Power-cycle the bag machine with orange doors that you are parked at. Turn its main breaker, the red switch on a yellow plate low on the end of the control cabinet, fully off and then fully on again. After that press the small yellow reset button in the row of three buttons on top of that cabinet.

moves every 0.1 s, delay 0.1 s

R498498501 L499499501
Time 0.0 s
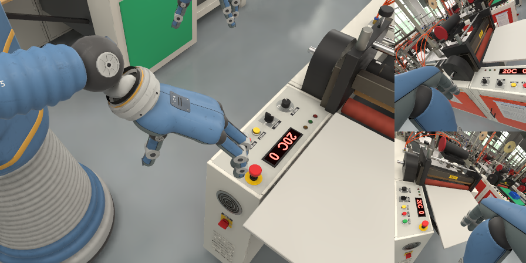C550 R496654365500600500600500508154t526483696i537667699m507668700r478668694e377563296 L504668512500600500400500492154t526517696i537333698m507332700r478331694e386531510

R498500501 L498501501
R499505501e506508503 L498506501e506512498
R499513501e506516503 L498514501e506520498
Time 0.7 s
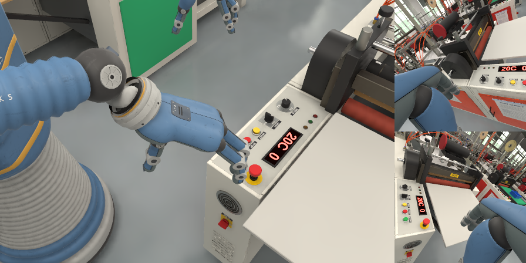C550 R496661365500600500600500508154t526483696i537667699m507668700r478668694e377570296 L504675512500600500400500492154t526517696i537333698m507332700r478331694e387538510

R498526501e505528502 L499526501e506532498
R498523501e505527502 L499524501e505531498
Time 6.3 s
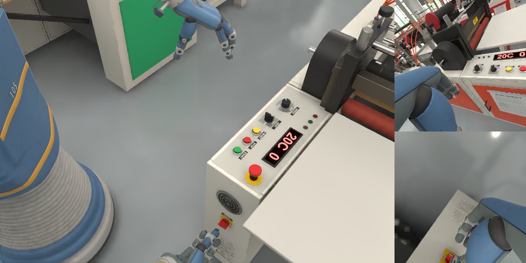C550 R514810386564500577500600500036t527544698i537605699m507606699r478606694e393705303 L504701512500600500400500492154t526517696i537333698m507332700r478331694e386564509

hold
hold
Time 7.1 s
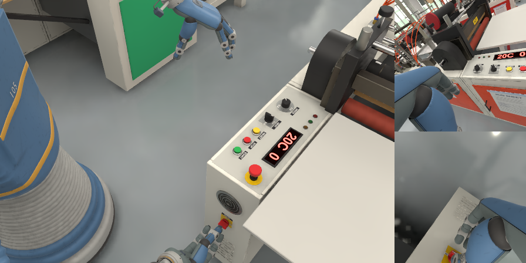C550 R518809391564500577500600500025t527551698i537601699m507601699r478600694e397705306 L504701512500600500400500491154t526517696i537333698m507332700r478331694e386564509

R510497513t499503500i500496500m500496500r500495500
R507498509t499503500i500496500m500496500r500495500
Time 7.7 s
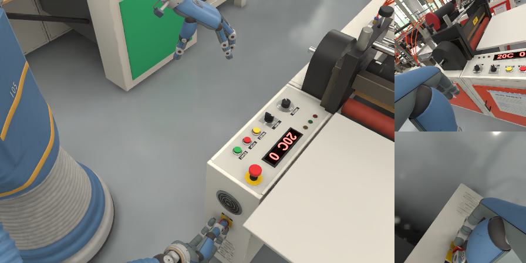C550 R522809396564500577500600500011t527556698i537593700m507594699r478590694e401706311 L504701512500600500400500492154t526517696i537333698m507332700r478331694e386564509

R500497501t500504500i500501500m500501500r500496500
Rt500504500m500501500
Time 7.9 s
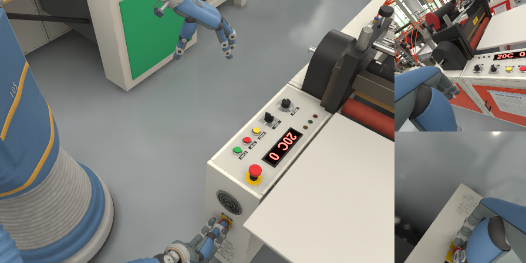C550 R522810396564500577500600500008t527558698i537591700m507592700r478587694e401706311 L504701512500600500400500492154t526517696i537333698m507332700r478331694e386564509

Rt500503499i500496499m500498499
Rt501510496i500489497m500494498
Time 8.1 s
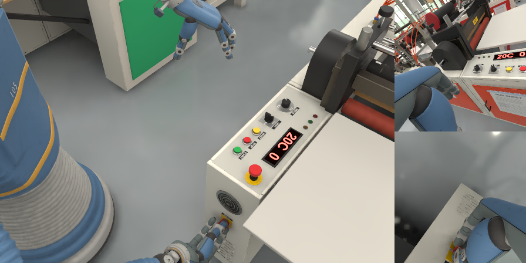C550 R522809396564500577500600500007t527560698i537593700m507593699r478585694e401705311 L504700512500600500400500492154t526517696i537333698m507332700r478331694e386564509

Rt502518493i500484495m500492497r500501500
Rt502520493m500492497
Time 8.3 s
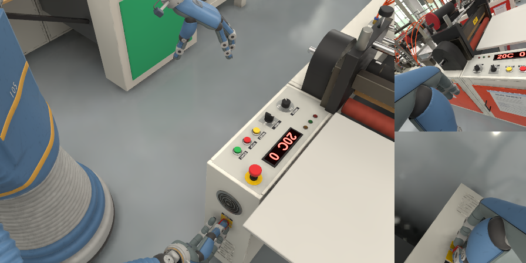C550 R522810396564500577500600500005t527560697i537591700m507592699r478585694e401705311 L504700512500600500400500492154t526517696i537333698m507332700r478331694e386564509

R500497501t502520493i499486495
hold
R500495502
R500494502
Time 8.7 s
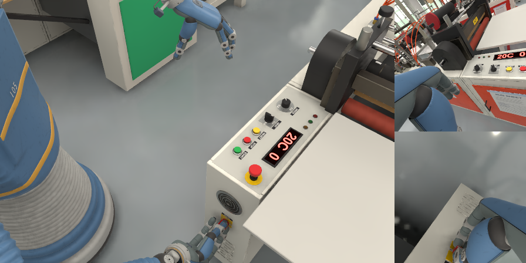C550 R522810397564501577500600500004t527561697i537590700m507591699r478586694e402705311 L504701512500600500400500492154t526517696i537333698m507332700r478331694e386564509

hold
hold
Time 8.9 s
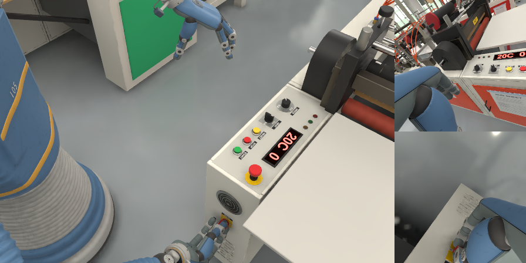C550 R522810397564501577499600499003t527561697i537590700m507591699r478586694e402705311 L504701512500600500400500492154t526517696i537333698m507332700r478331694e386564509

R499495503496500493500
R498495503490500486500
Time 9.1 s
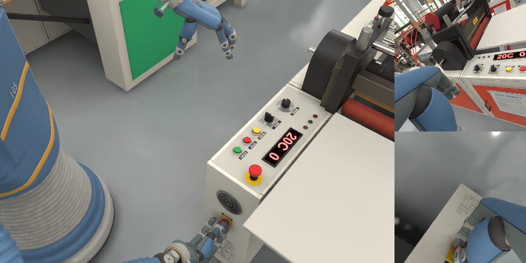C550 R522809397564501577499600499003t527562697i537590700m507591699r478586694e402705311 L504701512500600500400500492154t526517696i537333698m507332700r478331694e386564509

R497495504484500478500
R497495505479500473500
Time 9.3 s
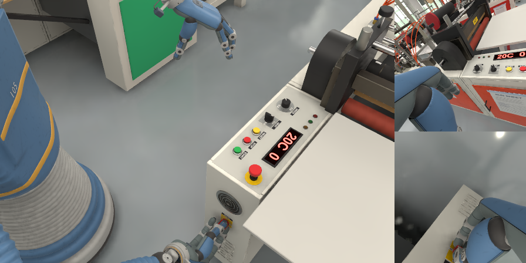C550 R522809397564501577505600495003t527562697i537591700m507590699r478586694e400706310 L504701512500600500400500492154t526517696i537333698m507332700r478331694e386564509

R497495505477500471500i499483494m501495498
R497495505476500470500
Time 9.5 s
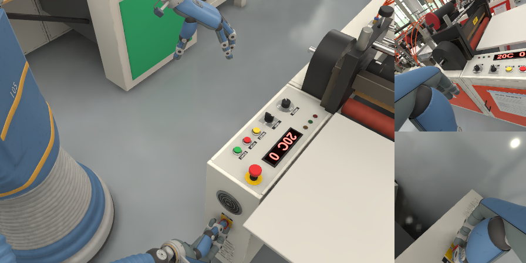C550 R522809397564500577519597484003t528562697i537593700m507589699r478586694e395711310 L504700512500600500400500492154t526517696i537333698m507332700r478331694e386564510

R498496505477500470500e449566528
R497496504482501475500e454560531
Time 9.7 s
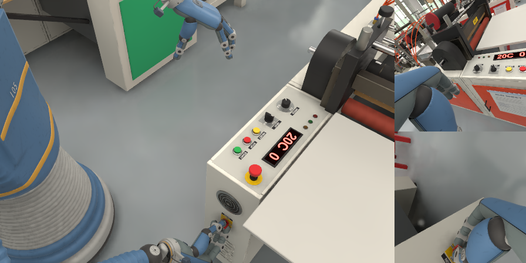C550 R522809397564501577534589470003t528562697i536592700m507590699r478586694e389719311 L504700512500600500400500492154t526517696i537333698m507332700r478331694e386564510

R498497504487501481500t500518494i500482494e462550531
R498497504491501486500e469540530
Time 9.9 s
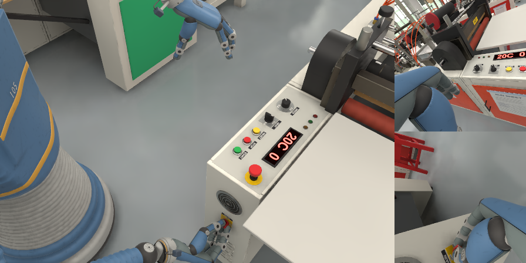C550 R522809397564501577548578460003t528562697i536592700m507590699r478586694e381728314 L504701512500600500400500492154t526517696i537333698m507332700r478331694e386564510

R498497504492501488500e472536530
R498496504492501489500
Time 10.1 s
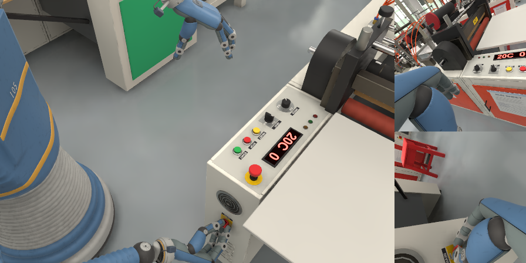C550 R521809397564500577554571455003t528562697i537592700m507590699r478586694e376734318 L504700512500600500400500492154t526517696i537333698m507332700r478331694e386564510

R498497504492501489500
R498497504492501489500
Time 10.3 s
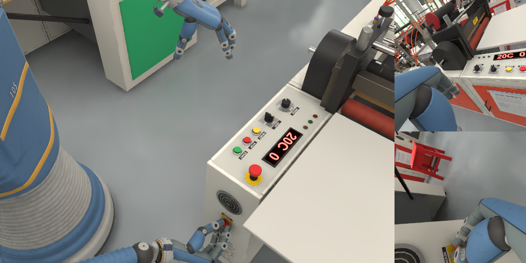C550 R521809397564500577558565452003t528562697i537591700m507590699r478586694e372739322 L504700512500600500400500492154t526517696i537333698m507332700r478331694e386564509

R498498503491501488500
R498498503489501486500
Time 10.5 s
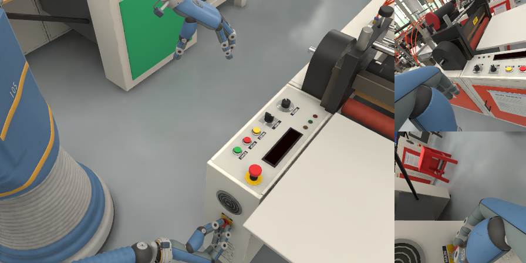C550 R521809397564500577562559449003t527562697i537591700m507590699r478586694e368743326 L504701512500600500400500492154t526517696i537333698m507332700r478331694e386564509

R498498503487501483500
R498498503486501482500
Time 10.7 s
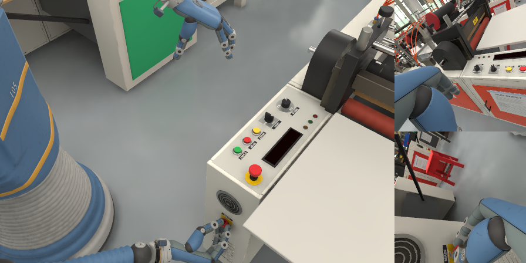C550 R521809397564500577566551445003t527561697i537591700m507590699r478586694e365747330 L504700512500600500400500492154t526517696i537333698m507332700r478331694e386564509

R499498503483500479500
R499498503478500473500
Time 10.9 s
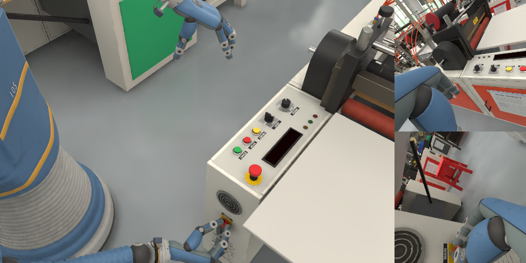C550 R521809397565500576570540441003t527561697i537591700m507590699r478586694e368746331 L504700512500600500400500491154t526517696i537333698m507332700r478331694e386564509

R499498503475500470500e534499530
R498497504476500474500
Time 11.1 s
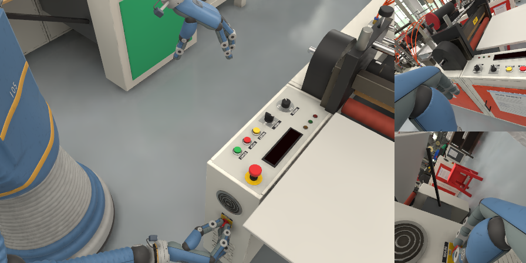C550 R521809397565500576574523437003t527561697i537590700m507589699r478586694e371746333 L504700512500600500400500492154t526517696i537333698m507332700r478331694e386564509

R498497503481500481500
R499497503488500490500
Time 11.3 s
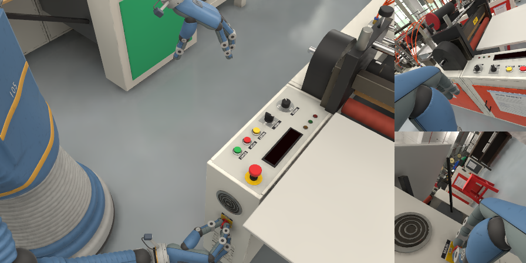C550 R521809397565500576576500435003t527561697i537590700m507590699r478586694e376746338 L504701512500600500400500492154t526517696i537333698m507332700r478331694e386564509

hold
hold
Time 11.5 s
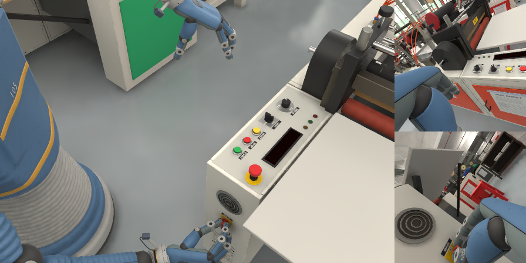C550 R521809397565501576576489436003t528561697i537590700m507589699r478586694e378746340 L504701512500600500400500492154t526517696i537333698m507332700r478331694e386564509

hold
R499496502505500504500t499520493m500497499r500499500
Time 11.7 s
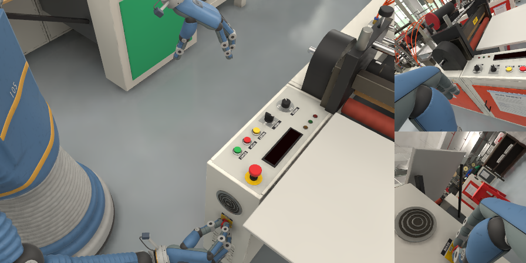C550 R521809397565502576576488436003t528561697i537590700m508589699r478586694e378746340 L504700512500600500400500492154t526517696i537333698m507332700r478331694e386564509

R500494502511499509500e499494488
R501493501519500519500e495489474
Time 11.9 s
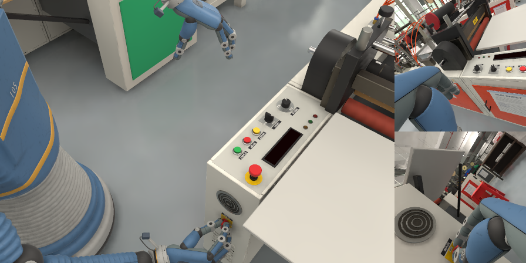C550 R521809397565501576576491435003t527561697i537590700m507589699r478585694e378746340 L504701512500600500400500492154t526517696i537333698m507332700r478331694e386564509

R502492500524500526500e490487466
R502492500527499530500e487488467
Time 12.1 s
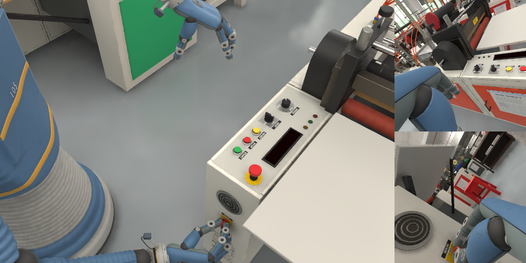C550 R521808397565500576576507435004t525560697i537588700m507590699r478585694e377745336 L504701512500600500400500492154t526517696i537333698m507332700r478331694e386564509

R502494500527499530500t503521492i499489495m500494497
R502495500524499527500t505522493i500492497m500492497
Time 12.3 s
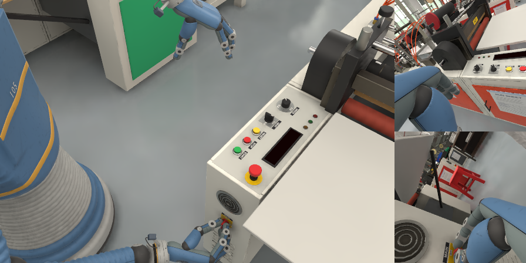C550 R521808397565500576572531438004t522559698i537585699m507593700r478585694e373743330 L504700512500600500400500492154t526517696i537333698m507332700r478331694e386564509

R502494501521499523500t507523492
R501494502518499520500e518476478
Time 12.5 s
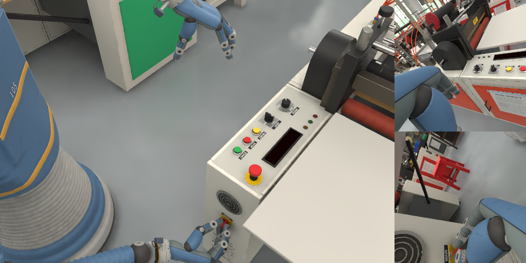C550 R522808397565500576566550444004t523559697i537586699m507592699r478585694e371742326 L504700512500600500400500492154t526517696i537333698m507332700r478331694e386564509

R502494502517498518500e531466474
R502494502518498520500e540456472
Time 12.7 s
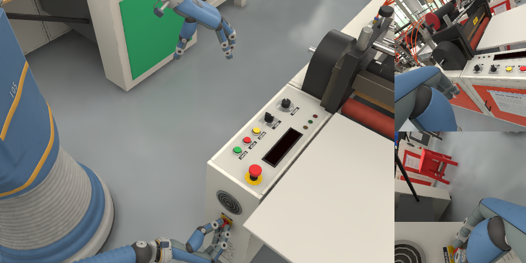C550 R522808396565500576559563449004t523560697i537587699m507593700r478585694e372739323 L504701512500600500400500492154t526517696i537333698m507332700r478331694e386564509

R502495502520498523500
R502495501522498526500
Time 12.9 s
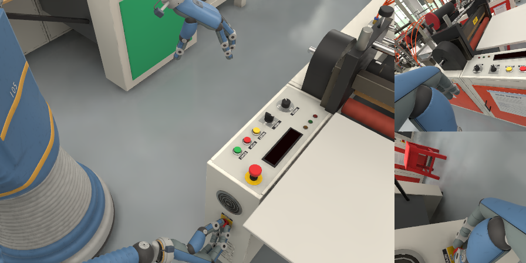C550 R522809396565499576551574457004t523560697i537587699m507593700r478585694e378733317 L504701512500600500400500492154t526517696i537333698m507332700r478331694e386564509

R502496501525498529500
R502496501527498532500t507522493i499490496m501491497
